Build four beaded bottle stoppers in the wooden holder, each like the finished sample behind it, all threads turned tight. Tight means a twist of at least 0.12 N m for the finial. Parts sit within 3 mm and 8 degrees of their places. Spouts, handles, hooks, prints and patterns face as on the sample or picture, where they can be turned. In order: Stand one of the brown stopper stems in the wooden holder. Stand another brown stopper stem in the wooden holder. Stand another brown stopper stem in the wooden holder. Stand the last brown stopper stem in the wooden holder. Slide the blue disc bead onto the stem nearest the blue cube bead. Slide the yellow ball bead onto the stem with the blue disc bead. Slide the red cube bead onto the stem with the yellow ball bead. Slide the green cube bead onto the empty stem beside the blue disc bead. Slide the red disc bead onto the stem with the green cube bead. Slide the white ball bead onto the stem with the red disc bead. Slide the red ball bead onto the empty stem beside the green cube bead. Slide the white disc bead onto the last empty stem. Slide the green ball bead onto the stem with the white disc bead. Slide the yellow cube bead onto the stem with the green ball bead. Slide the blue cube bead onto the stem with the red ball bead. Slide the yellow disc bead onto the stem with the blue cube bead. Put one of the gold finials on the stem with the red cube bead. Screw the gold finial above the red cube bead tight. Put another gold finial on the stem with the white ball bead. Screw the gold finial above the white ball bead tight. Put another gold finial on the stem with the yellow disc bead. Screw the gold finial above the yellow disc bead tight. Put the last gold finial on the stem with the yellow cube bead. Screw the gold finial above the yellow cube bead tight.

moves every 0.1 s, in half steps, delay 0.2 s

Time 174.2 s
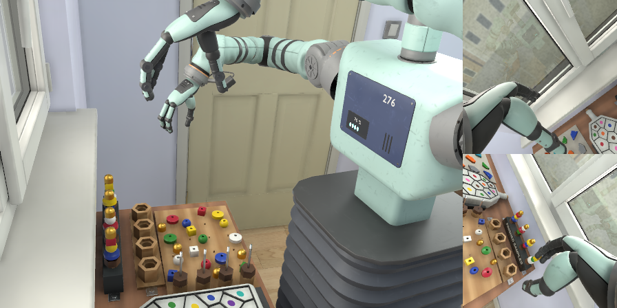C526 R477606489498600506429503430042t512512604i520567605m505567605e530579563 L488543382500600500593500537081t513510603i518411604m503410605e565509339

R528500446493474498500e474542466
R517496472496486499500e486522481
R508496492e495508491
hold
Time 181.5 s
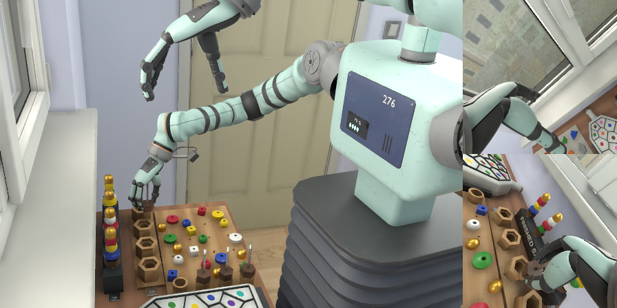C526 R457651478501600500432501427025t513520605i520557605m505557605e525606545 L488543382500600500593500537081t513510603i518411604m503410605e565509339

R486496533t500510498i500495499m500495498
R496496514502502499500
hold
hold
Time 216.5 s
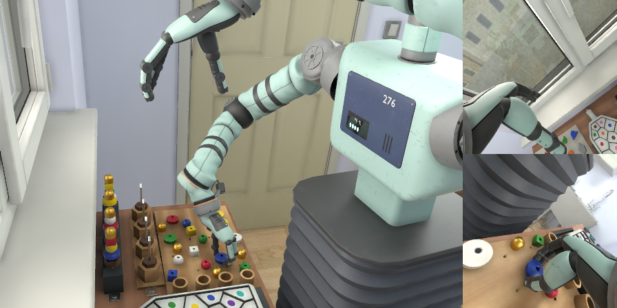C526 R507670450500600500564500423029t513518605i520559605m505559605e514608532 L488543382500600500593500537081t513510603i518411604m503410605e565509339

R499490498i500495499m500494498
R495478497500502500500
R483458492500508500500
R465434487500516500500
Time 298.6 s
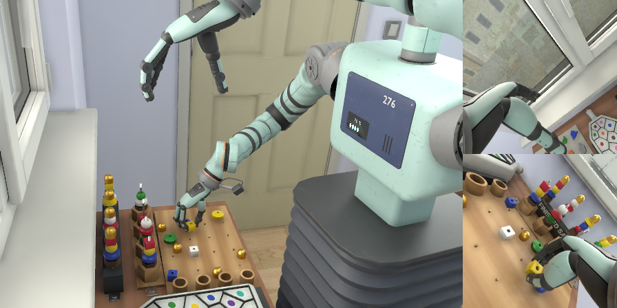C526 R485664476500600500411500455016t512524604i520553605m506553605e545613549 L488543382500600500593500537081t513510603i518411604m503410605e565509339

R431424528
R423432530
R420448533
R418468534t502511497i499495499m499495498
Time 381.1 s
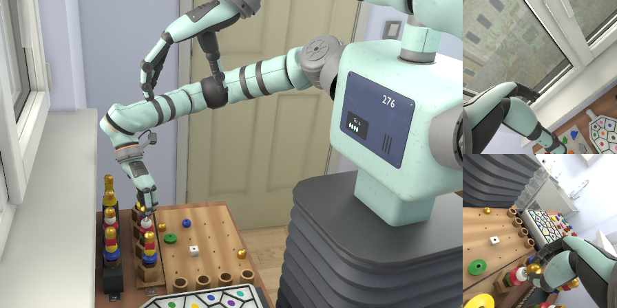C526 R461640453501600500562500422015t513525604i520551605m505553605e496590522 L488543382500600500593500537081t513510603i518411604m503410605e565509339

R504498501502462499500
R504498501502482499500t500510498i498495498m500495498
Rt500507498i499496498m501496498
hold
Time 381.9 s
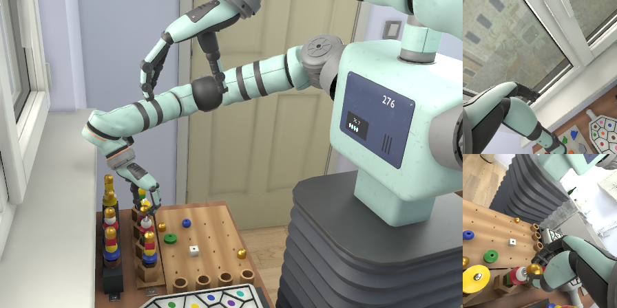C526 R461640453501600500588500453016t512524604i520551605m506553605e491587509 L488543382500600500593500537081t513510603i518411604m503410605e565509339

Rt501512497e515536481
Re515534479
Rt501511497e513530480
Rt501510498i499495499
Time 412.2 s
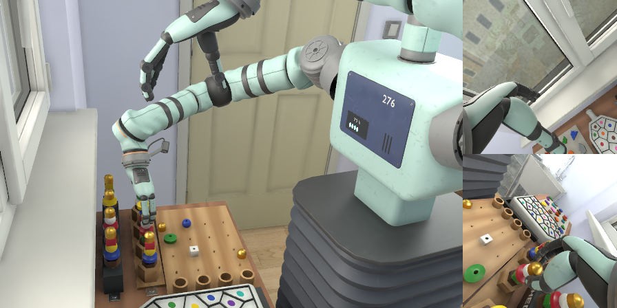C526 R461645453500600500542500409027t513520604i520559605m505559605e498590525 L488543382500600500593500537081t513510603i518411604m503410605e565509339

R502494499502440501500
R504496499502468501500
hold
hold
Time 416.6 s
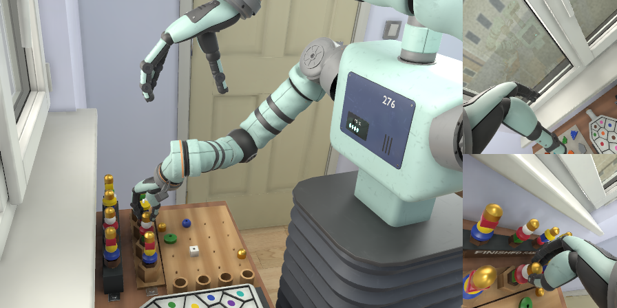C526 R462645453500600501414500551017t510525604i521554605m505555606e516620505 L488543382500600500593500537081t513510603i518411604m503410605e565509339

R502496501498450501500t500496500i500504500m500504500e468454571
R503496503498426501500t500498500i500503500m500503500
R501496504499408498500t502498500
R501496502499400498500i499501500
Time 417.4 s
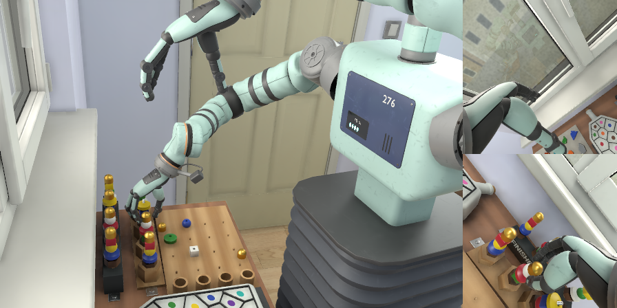C526 R462644453500600501414501449026t512520604i520559605m505559606e508597535 L488543382500600500593500537081t513510603i518411604m503410605e565509339

hold
hold
hold
Rt500504500i500496500m500494499
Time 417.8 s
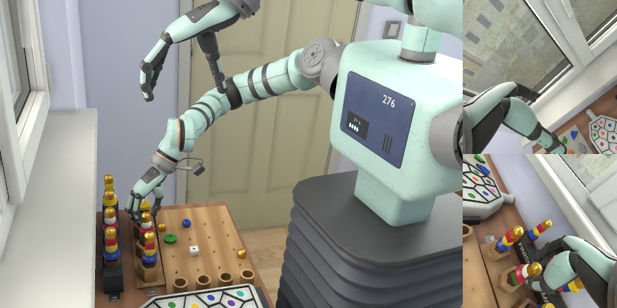C526 R461644453500600500422500437027t512520604i520559605m505559606e507595537 L488543382500600500593500537081t513510603i518411604m503410605e565509339

hold
Ri500496500
Rt500503500i500495500m500496500
Rt500503500m500501500
Rt501506499i500497499m500497499
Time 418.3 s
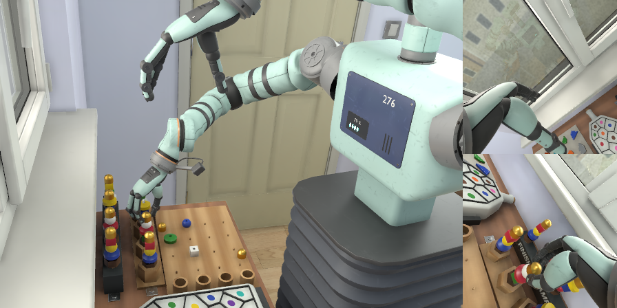C526 R461644453500600500422500437019t512523604i520555605m505554605e507595537 L488543382500600500593500537081t513510603i518411604m503410605e565509339

Rt502521493i498492497m499491496
Rt504529487i498487494m499485493
R502496499500508500500t502522491i498490496m499489495
R504496499500520500500t502521492i498489496m500488495
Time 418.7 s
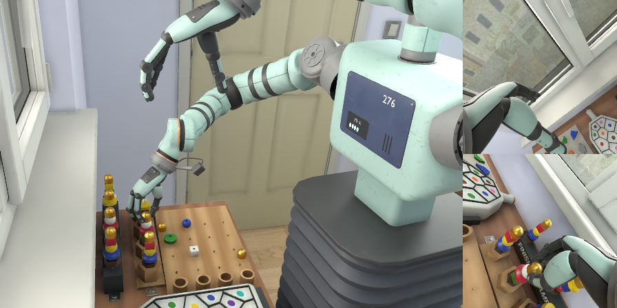C526 R461644453500600500422500437015t513526604i520553605m505553605e507595537 L488543382500600500593500537081t513510603i518411604m503410605e565509339

R504496499500534500500
R504498499502550499500t502519493
R504498499502566499500t503520492i499490497
R504498499500580500500t505521492m499487495
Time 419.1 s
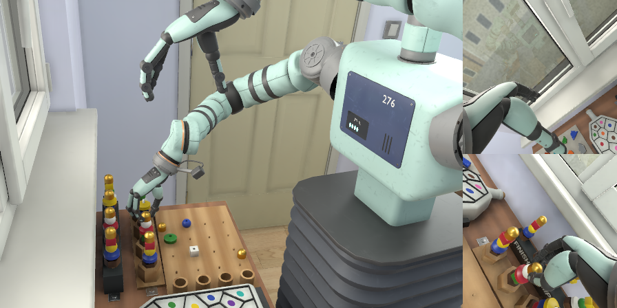C526 R461644453500600500411500454014t511526604i519552604m506554605e508598535 L488543382500600500593500537081t513510603i518411604m503410605e565509339

R501498498500590500500t507523491m499486494
R501498498502594501500t508522491
R504498499502582501500t508521493i498493498m499487495e521556405
R504498499502564501500t509519493i499494498m498489495
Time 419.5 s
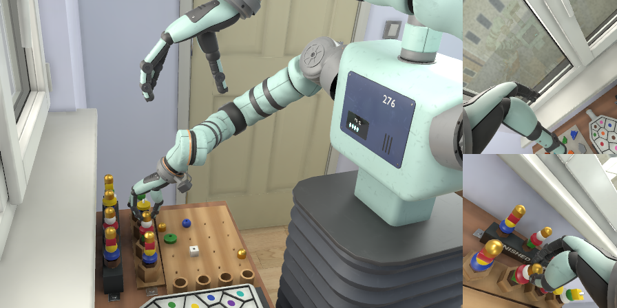C526 R461644453501600499401501514013t508526603i520550604m506554605e510608522 L488543382500600500593500537081t513510603i518411604m503410605e565509339

R504498499502540499500t510518494i499495498
R504498501502518499500t511516495i499496499m499490496
Rt511514496m500489496
Rt512514496
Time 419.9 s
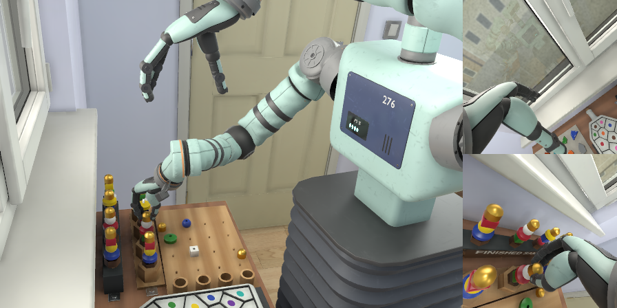C526 R462644453500600500415500553013t507527603i521550604m505554605e515619505 L488543381500600500593500537081t513510603i518411604m503410605e565509339

Rt512513496
Rt505507498i499498499m499494498
R502498499500500500500t499500500i500501500m499500500
R502498499500498500500t498499500m500501500
R502498501500494500500t499499500i500502500m500501500
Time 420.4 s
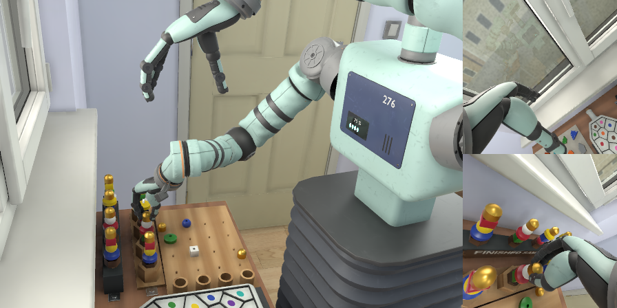C526 R462644453500600501415500552015t508526604i521551605m505555606e515619505 L488543382500600500593500537081t513510603i518411604m503410605e565509339

R502498501498484501500t500498500i500503500m501502500
R502496501498470501500t500498500i500503500m500502500e476470546
R502496501499452498500t503495500i500507500m500505499
R501496502499434498500t504496500i499506500m500503499
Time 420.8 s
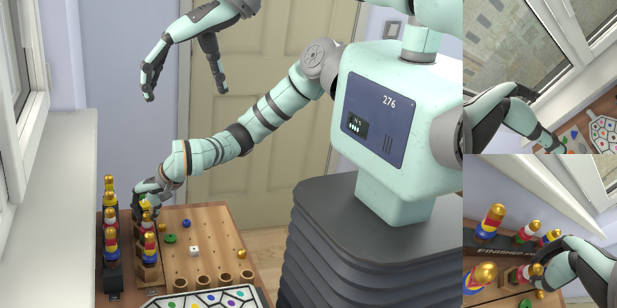C526 R462645453500600500410500544019t507524604i521553605m505557606e514617508 L488543381500600500593500537081t513510603i518411604m503410605e565509339

R501496502500434500500t504497501m500501500
R502494501500446500500
R502494499498464499500t502500500
R502496499t501500500
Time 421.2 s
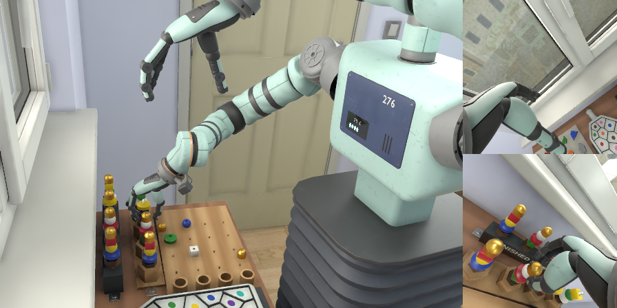C526 R462644453500600501400500496028t511519604i520559605m505560605e508606525 L488543382500600500593500537081t513510603i518411604m503410605e565509339

Rt501500500
R502496499500500500500
hold
Rt500505500i500497501m500495500
hold
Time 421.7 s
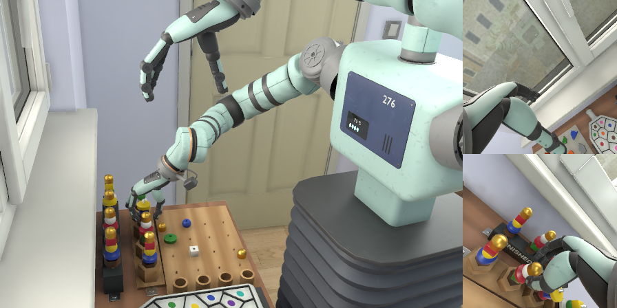C526 R462644453501600500401501490027t512520604i520559605m505559605e508604527 L488543382500600500593500537081t513510603i518411604m503410605e565509339

Ri500496500m500494500
Rt500504500i500494500m500495500
Rt501506499i499496499m500496499
Rt502518494i499491497m499492496
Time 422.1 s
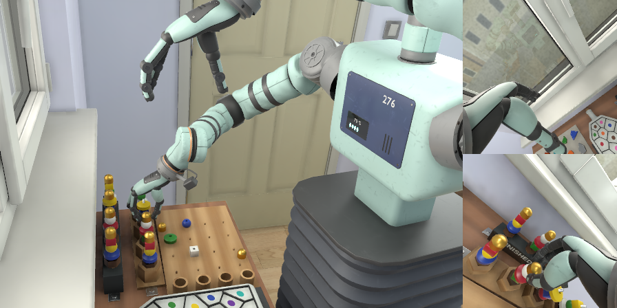C526 R462644453501600500401501490019t512524605i520555605m505554606e508604527 L488543382500600500593500537081t513510603i518411604m503410605e565509339

Rt503524490i498489496m499489494
Rt502521492i499491497m500490495
R502498501500510500500i499491497m500489495
R502498501500526500500
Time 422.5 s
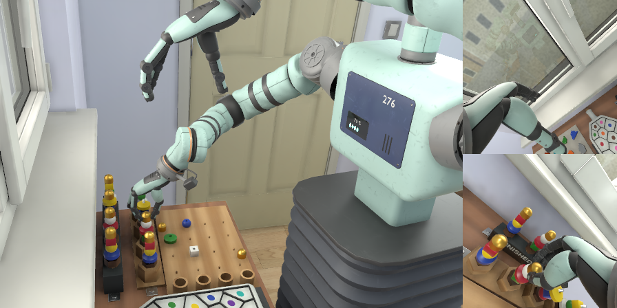C526 R462644453501600500401501490014t513527604i520553605m505554605e508604527 L488543382500600500593500537081t513510603i518411604m503410605e565509339

R502498499500546500500t501518494m499489496
R501498498501564502500t502517494i498492498e508540433
R503498497502570501500t504518493
R504498499502564499500t506519493m499487495
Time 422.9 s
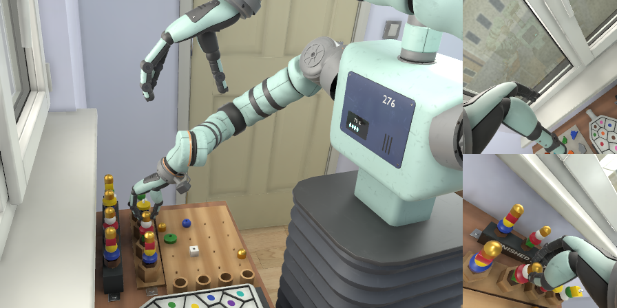C526 R462644453500600500403500522014t509527604i520551604m505555606e510611518 L488543382500600500593500537081t513510603i518411604m503410605e565509339

R504498501500544500500
R504498501501520502500t510517494i499495498
Rt511515495i499496498m500488495
R502498501t512514496i499497499m501489495
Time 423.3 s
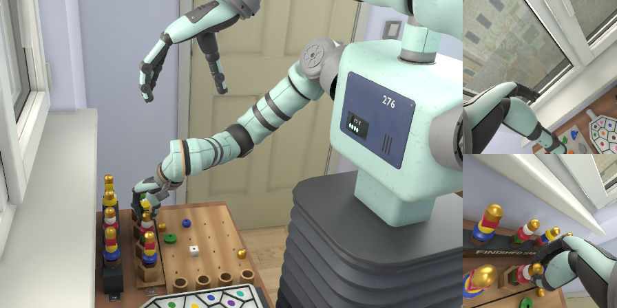C526 R462644453500600500415500552012t506528603i520550605m504555606e514618507 L488543381500600500593500537081t513510603i518411604m503410605e565509339

Rt512513496
Rt506507499i499498500m500494498
Rt499500500i500499500m499500500
Rt499499500i500501500m499501500
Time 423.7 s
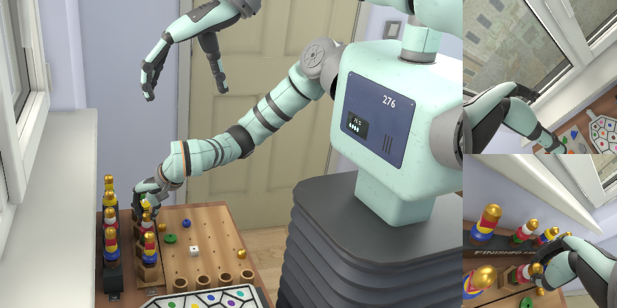C526 R462644453500600500415500553013t508527603i521551605m506555606e514618506 L488543382500600500593500537081t513510603i518411604m503410605e565509339

Rt499499500i500502500m499501500
Rt500499500i500503500m499502500
Rt500498500i500503500m499502500
Rt503490500i500510500m500508499
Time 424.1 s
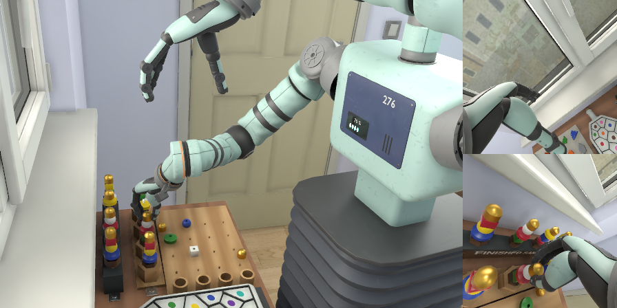C526 R462645453500600500415500553017t506525604i521552605m504557606e514618506 L488543381500600500593500537081t513510603i518411604m503410605e565509339

Rt505490500i499512500m501507499
Rt505492501i499508501m501505500
Rt504497501m501501500
hold
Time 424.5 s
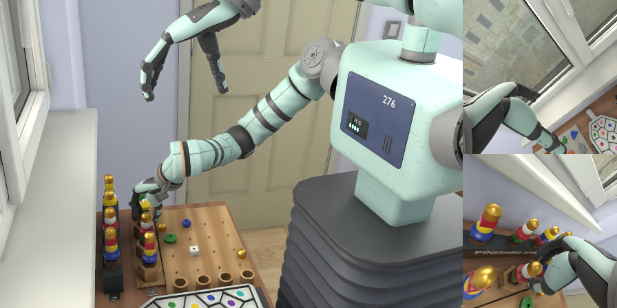C526 R462645453500600500415500553033t509517604i521562605m504564605e514618506 L488543382500600500593500537081t513510603i518411604m503410605e565509339

hold
Rt501500500
hold
R502488499500494500500
R502476499500482500500
R501470502500464500500e473466545
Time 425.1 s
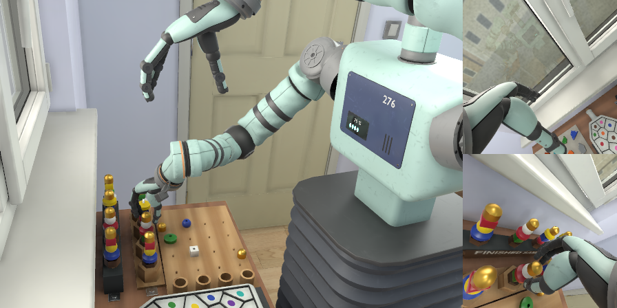C526 R462644453500600500415500552036t512515605i520563606m505564605e514618505 L488543382500600500593500537081t513510603i518411604m503410605e565509339

R501470502500442500500e464446571
R502476501499426498500
R502488501499416498500
R502494501500412500500
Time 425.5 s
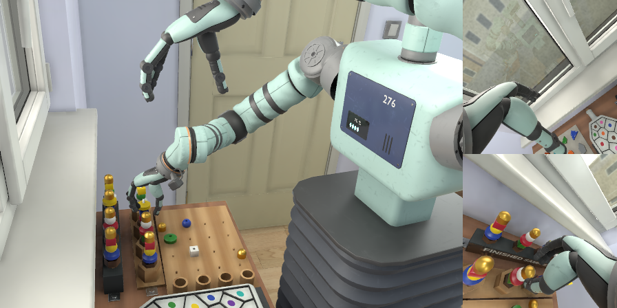C526 R462639453500600501401500513036t512515605i520563606m505564605e508608519 L488543382500600500593500537081t513510603i518411604m503410605e565509339

R504496501498412501500
R515496502498412499500
R536496502498412499500
R561502502498414499500
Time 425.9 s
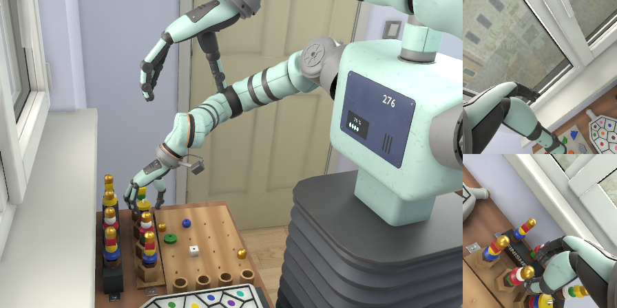C526 R462638453500600501410500456036t512515605i520563606m505564605e507599532 L488543382500600500593500537081t513510603i518411604m503410605e565509339

R582510504500414500500
R593524505500416500500
R591544505498422499500
R586558503499430498500
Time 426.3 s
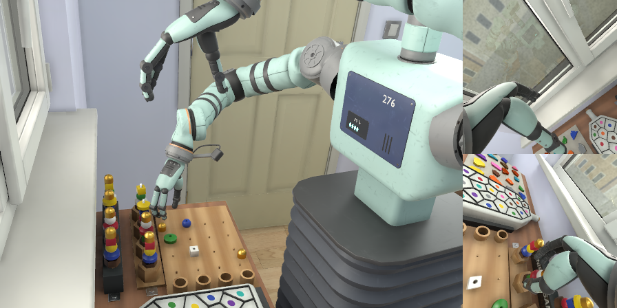C526 R477640454499600501456501410036t512515605i520563606m505564605e510591542 L488543382500600500593500537081t513510603i518411604m503410605e565509339

R582568504499436498500
R582566504499444498500
R588556502499454498500
R592538503499468498500e523530502
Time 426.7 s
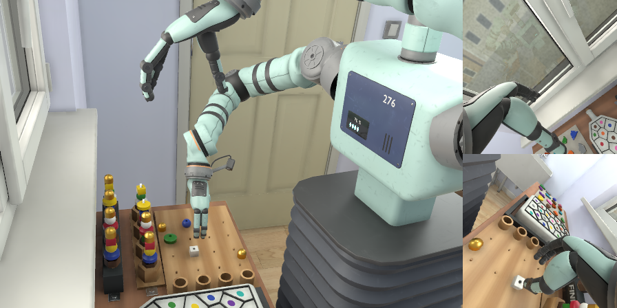C526 R495654455500600500506500400036t512515605i520563606m505564605e512592545 L488543382500600500593500537081t513510603i518411604m503410605e565509339

R591518505500484500500e530526510
R576504503e528518511
R550498500e519510507
R527496501e509506502
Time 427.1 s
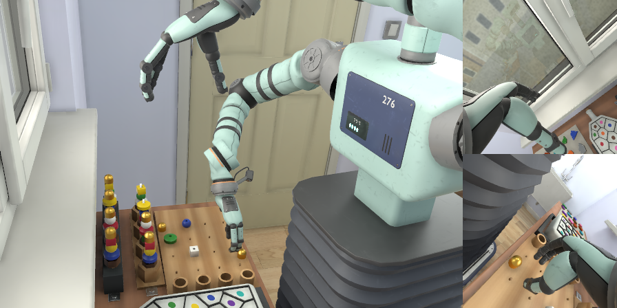C526 R514662456500600500526500403036t512515605i520563606m505564605e518598546 L488543382500600500593500537081t513510603i518411604m503410605e565509339

Re502502499
hold
hold
R502498499
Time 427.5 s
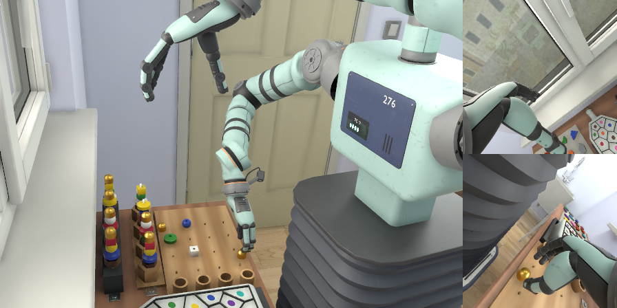C526 R519661456500600500526500403036t512515605i520563606m505564605e521599547 L488543382500600500593500537081t513510603i518411604m503410605e565509339

hold
R502500499t500501500i500499500
R502510499m500498500
R504520499
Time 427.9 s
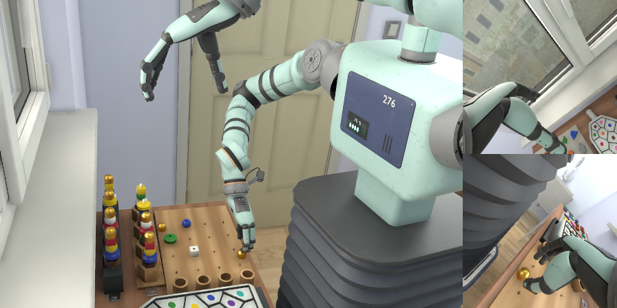C526 R519662456500600500526500403036t512515605i520563606m505564605e521599547 L488543382500600500593500537081t513510603i518411604m503410605e565509339

R504526499
R502528499
R502520501
R502512501
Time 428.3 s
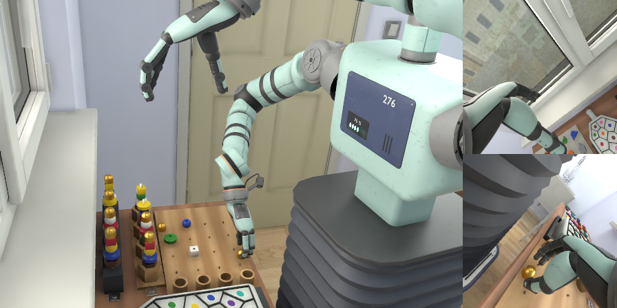C526 R519667456500600500526500403034t513516605i520562606m505562605e522601546 L488543382500600500593500537081t513510603i518411604m503410605e565509339

R502506499
hold
hold
R502496499
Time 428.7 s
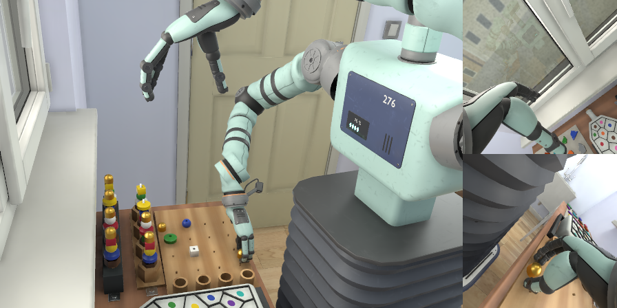C526 R519670456500600500526500403034t513516605i520562606m505562605e523603545 L488543382500600500593500537081t513510603i518411604m503410605e565509339

Rt500503500i500496500m500497500
Rt500505500i500494500m500495500
Rt500505500i500494500m500495500
Rt500505500i500494500m500495500
Rt500505500i500495500m500495500
Rt500505500
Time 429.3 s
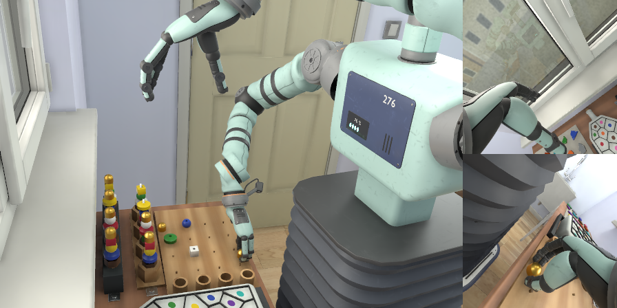C526 R519670456500600500526500403025t513520605i520557606m505558605e523603546 L488543382500600500593500537081t513510603i518411604m503410605e565509339

Rt500504499i500497499m500498499
Rt501510497i499494498m500495498
R500496500500498500500t501516494i499491497m500492496
R488482503500494500500t501515495i499493498m500493497
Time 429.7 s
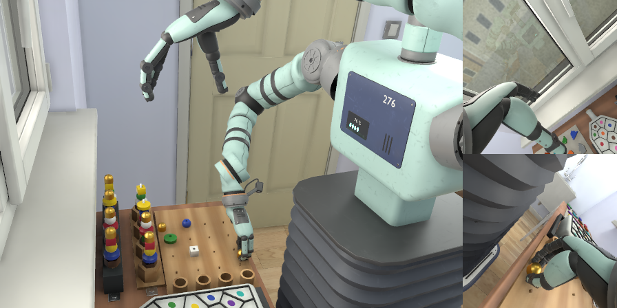C526 R519670456500600500526500403017t513524605i520553605m505554605e523603546 L488543382500600500593500537081t513510603i518411604m503410605e565509339

R473466506500490500500t501515495i499492497m500492497
R453446511500482500500
R438428516500474500500e452440499
R432420517500472500500i498493498
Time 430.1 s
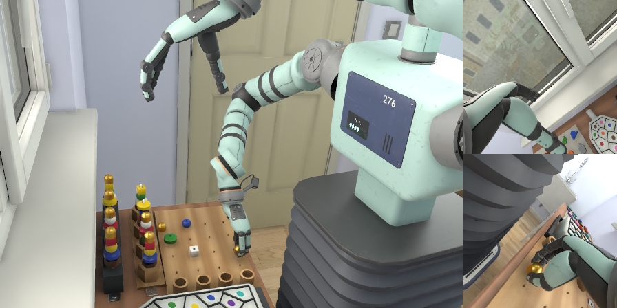C526 R515665457500600500532500405014t513525604i521551605m506553605e516596546 L488543382500600500593500537081t513510603i518411604m503410605e565509339

R430420516502472499500
R426426517502470499500
R420434518500468500500t501514496m499493497
R412454521500468500500t501513496i499493498
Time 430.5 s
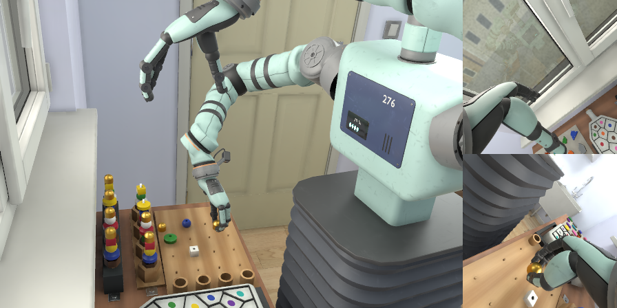C526 R501650460500600500549500413015t513525604i520552605m506553605e509586545 L488543382500600500593500537081t513510603i518411604m503410605e565509339

R408474522499466498500t501512496
R408488522500464500500t501512497i499494498m500494498
R408496522502464501500
R410500521502464501500t501511497
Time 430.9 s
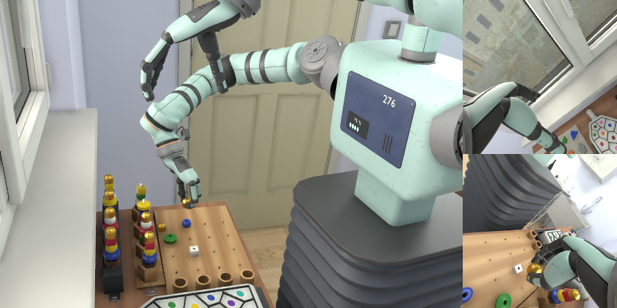C526 R481640465501600500569499428015t513525604i520551605m505553605e501580539 L488543382500600500593500537081t513510603i518411604m503410605e565509339

R420500518502468501500
R444498514502478501500t501510497i499495499m500495498
R467498509502486501500i499496499
R487500506t501509498
